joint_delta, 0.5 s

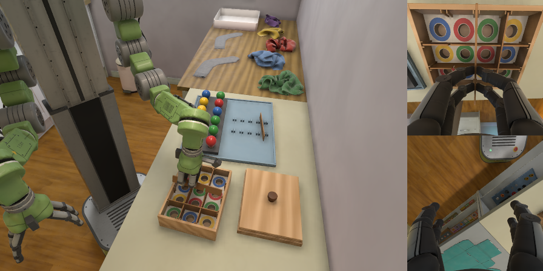R joints 14 -21 72 62 119 149 15, 459 -294 147, 0 0 -100, 0 100 0, 126, tips 18 -74 147, 18 74 147, -18 74 147, -18 -74 147. L joints -9 4 54 47 131 138 -99, 536 110 111, -7 -5 -100, 55 -84 0, 0, tips 18 6 145, 18 -6 146, -18 -5 145, -18 7 145. Torso joints 803. Base. Camera 958 -186 784, -56 48 -67, 64 77 0

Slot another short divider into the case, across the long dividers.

L500501487505509487510500t500470479i500542465m500543465r500459467 B500500500
